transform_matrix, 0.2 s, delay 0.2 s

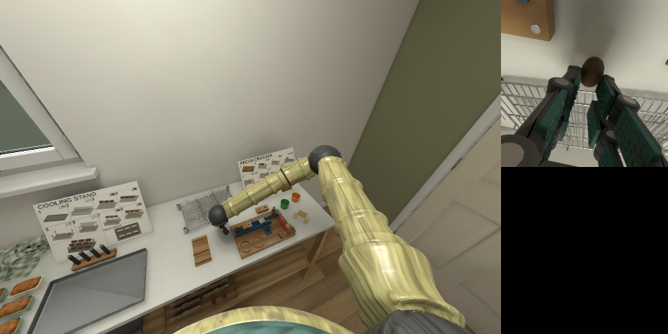R 722 -33 69, 50 -1 -87, 3 100 1, 19. Base. Camera 133 -26 862, 77 -24 -60, -30 -95 0
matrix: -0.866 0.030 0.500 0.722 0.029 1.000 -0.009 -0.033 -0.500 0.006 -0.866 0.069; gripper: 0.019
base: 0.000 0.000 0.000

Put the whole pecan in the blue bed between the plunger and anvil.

matrix: -0.822 0.318 0.473 0.715 0.278 0.948 -0.154 -0.057 -0.497 0.005 -0.868 0.110; gripper: 0.016
